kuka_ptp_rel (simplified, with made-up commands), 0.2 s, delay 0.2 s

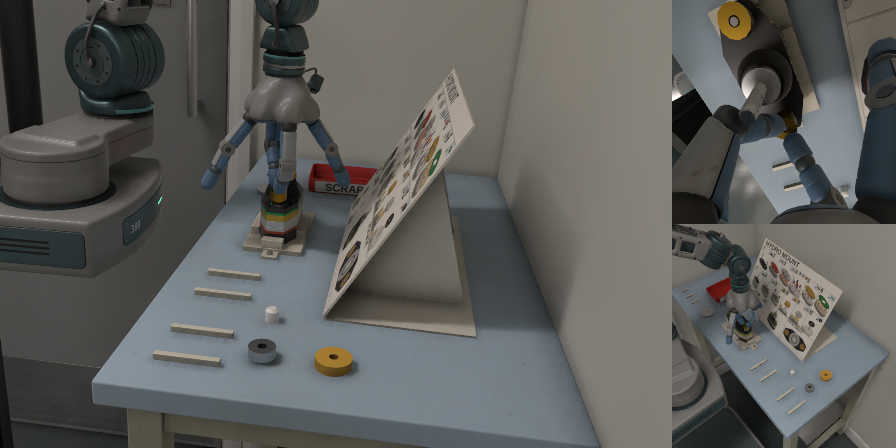R joints -79 96 0 128 0 52 52, 361 80 106, -1 0 -100, 35 -94 0, 7, tips 0 -13 157, 103 0 153, 0 13 156, -103 0 153. Torso joints 593. Base. Camera 476 -888 430, -2 93 -37, 100 5 7

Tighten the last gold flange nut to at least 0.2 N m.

PTP_REL {A1 -5.60, A2 4.76, A3 3.13, A4 -3.59, A5 0.42, A6 0.50, A7 -21.80}
GRIP(20.5)
SET_thumb({thumb_x 0.0, thumb_y -1.1, thumb_z -0.4})
SET_index({index_x 5.1, index_y 0.0, index_z -4.3})
SET_middle({middle_x 0.0, middle_y 1.1, middle_z -0.3})
SET_ring({ring_x -0.9, ring_y 0.0, ring_z -0.1})
